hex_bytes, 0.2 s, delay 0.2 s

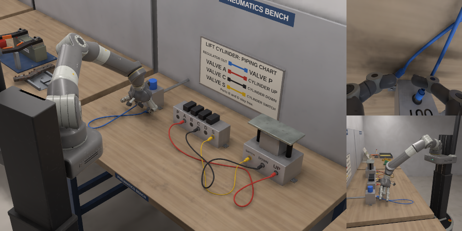R -142 1370 2177, 13 93 34, -78 -12 61, 25, tips 0 -26 158, 30 125 157, 0 23 162, -30 125 157. Base. Camera 1401, 0 54 84, 100 0 0

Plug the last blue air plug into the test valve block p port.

7ED81B7A5770813662CE58008008008008008008007F47E1800800800800800800
